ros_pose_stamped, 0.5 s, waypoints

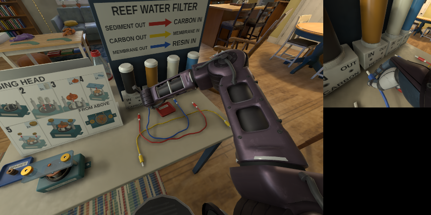R 585 -54 47, 31 39 -86, 59 -80 -15, 7, tips 19 27 106, 18 51 107, 3 42 101, -8 31 50, -18 32 46. Base. Camera 133 -22 499, 67 -16 -72, -23 -97 0
pose: {position: {x: 0.5853, y: -0.0544, z: 0.0468}, orientation: {x: -0.923, y: -0.283, z: -0.213, w: 0.149}}
gripper: {position: 0.0068}
thumb: {thumb_x: 0.0194, thumb_y: 0.0272, thumb_z: 0.1058}
index: {index_x: 0.0176, index_y: 0.0511, index_z: 0.1068}
middle: {middle_x: 0.0029, middle_y: 0.0422, middle_z: 0.1005}
ring: {ring_x: -0.0082, ring_y: 0.0315, ring_z: 0.0497}
little: {little_x: -0.0181, little_y: 0.0318, little_z: 0.0456}
base: {forward: 0.0000, left: 0.0000, turn_left: 0.000}

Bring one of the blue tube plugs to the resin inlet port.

pose: {position: {x: 0.6030, y: -0.0919, z: 0.0476}, orientation: {x: -0.923, y: -0.290, z: -0.202, w: 0.152}}
gripper: {position: 0.0000}
thumb: {thumb_x: 0.0158, thumb_y: 0.0444, thumb_z: 0.1000}
index: {index_x: 0.0169, index_y: 0.0418, index_z: 0.1039}
middle: {middle_x: 0.0038, middle_y: 0.0371, middle_z: 0.0975}
ring: {ring_x: -0.0084, ring_y: 0.0316, ring_z: 0.0495}
little: {little_x: -0.0179, little_y: 0.0318, little_z: 0.0456}
